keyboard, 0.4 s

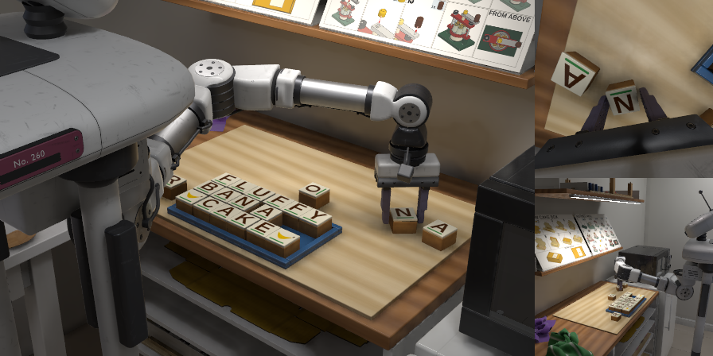R 253 739 1296, 1 100 1, -100 1 -2, 54. Base. Camera 1624, 0 45 89, 100 0 0

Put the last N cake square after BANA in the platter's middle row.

> f4 x7
